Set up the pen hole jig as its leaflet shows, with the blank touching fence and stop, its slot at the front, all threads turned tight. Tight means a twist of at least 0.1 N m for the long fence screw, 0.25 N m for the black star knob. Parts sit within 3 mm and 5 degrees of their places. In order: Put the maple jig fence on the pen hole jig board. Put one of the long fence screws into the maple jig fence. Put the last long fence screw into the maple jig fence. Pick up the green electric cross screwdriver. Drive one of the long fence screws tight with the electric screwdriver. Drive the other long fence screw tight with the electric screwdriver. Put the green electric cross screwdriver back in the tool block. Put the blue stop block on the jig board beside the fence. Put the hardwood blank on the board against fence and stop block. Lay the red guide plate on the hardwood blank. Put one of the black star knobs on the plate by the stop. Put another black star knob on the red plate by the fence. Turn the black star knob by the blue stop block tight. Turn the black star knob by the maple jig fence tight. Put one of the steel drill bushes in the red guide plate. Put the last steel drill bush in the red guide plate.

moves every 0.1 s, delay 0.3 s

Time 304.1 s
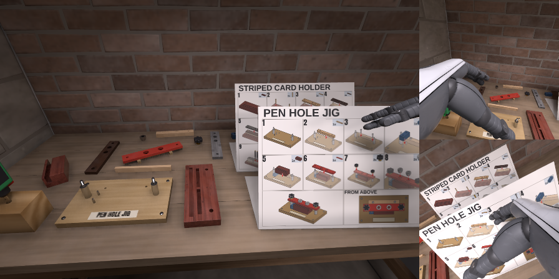C530 R579536331419554524549537579096t515488623i521606624m504606625e630555256 L434517295557566550552518417096t515512623i521394624m504394625e366538238 E499531

hold
R500499500 L500499500
R500495499e500495499 L500495499e500496501
R500490499e499490498 L500490499e501492500
R500485499e499486498 L500486498e501487498
R500482499e498483498 L500483499e501484499
R500479500e498480498 L500478500e501481500
R500475500501500500500e497477500 L500474500501500500500e502478503
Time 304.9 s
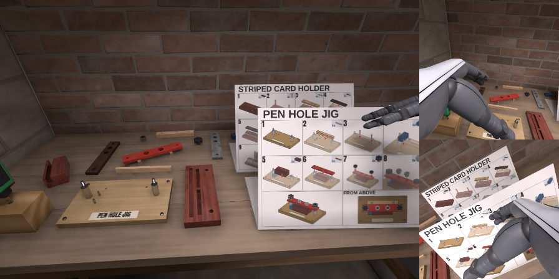C530 R579536332419554524549537579096t515488623i521606624m504606625e629555257 L434516296557566550552518416096t515512623i521394624m504394625e366538240 E499531

R500474499e496479502 L500474499e503480506
R500475500e496479501 L500476500e503480505
R500476500e497477499 L500477500e502478500
R500478499e497477498 L500478499e501478497
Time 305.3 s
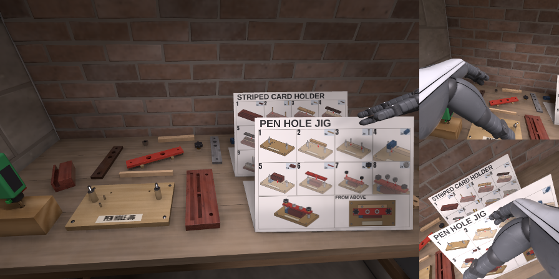C530 R579535335419554524548537579096t515488623i521606624m504606625e628555260 L434516299557566550552519417096t515512623i521394624m504394625e367538244 E499531

R500479500e497478498 L501479499e501478496
R500477501e497477499 L500477501e502477498
R500478500e498477499 L500478501e501478497
R500480500e498480499 L500480500e501480499
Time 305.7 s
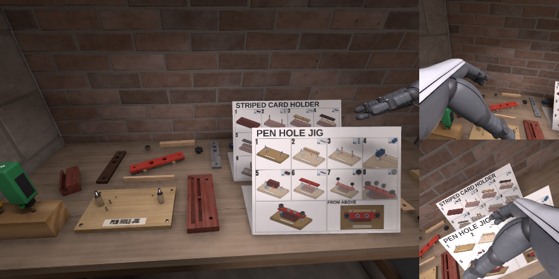C530 R579534339419554524548537579096t515488623i521606624m504606625e627555264 L434515303557565550552519417096t515512623i521394624m504394625e367539248 E499531

R500481500e497481500 L500480500e502482500
R500480500e497480499 L500480501e501480498
R500479500e498478498 L500479500e501479497
R500479500e498478498 L500479499e501479497
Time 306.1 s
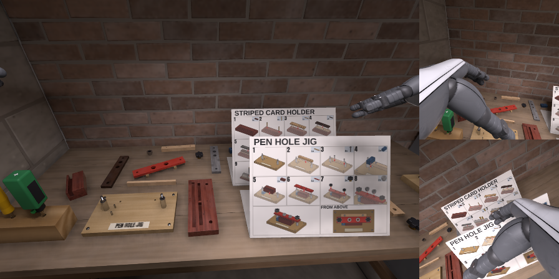C530 R578534342419554524548537579096t515488623i521606624m504606625e626555267 L434515306557566550552519417096t515512623i521394624m504394625e368539251 E499531

R500478501e498477499 L500479500e501478498
R500480501e498479499 L500480501e501479498
R500479500e497479500 L500479501e502480500
R500479500e497478500 L500478500e501479500
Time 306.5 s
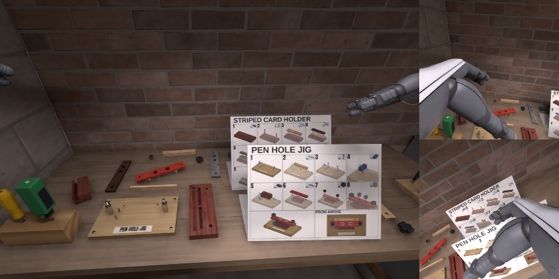C530 R578535345419554524548537579096t515488623i521606624m504606625e625555269 L434515309557565550552519417096t515512623i521394624m504394625e368540253 E499531

R500479500e498477499 L500478500e501478498
R500478500e498477500 L500478500e501478499
R500480500e498479500 L500480501499500500500e501480499
R500480501e498480500 L500480501e501480500
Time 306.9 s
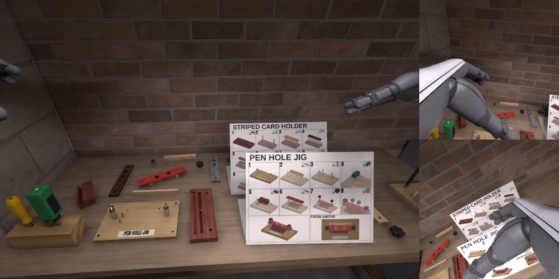C530 R578535348419554524548537579096t515488623i521606624m504606625e624555271 L434516312557565550552519417096t515512623i521394624m504394625e369541255 E499531

R500480501e498480501 L500480500e501481500
R500483500499500500500e498482500 L500483500e501484500
R500482500e498481500 L500482500e501483500
R500481501e498481500 L500481501e501481500
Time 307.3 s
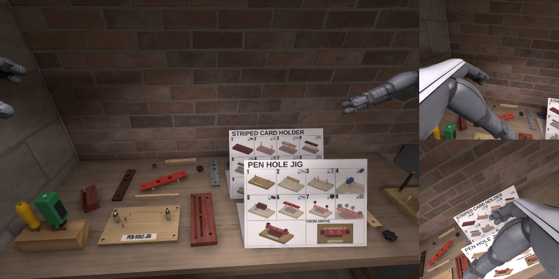C530 R578535350419554524548537579096t515488623i521606624m504606625e623555273 L434516314557566549552518416096t515512623i521394624m504394625e369540256 E499531

R500482501e498482500 L500481501e501482500
R500485500e499484498 L500484501e500483497
R500488500e500486497 L500488500e498486494
R500493500e499492499 L500493500e499492496
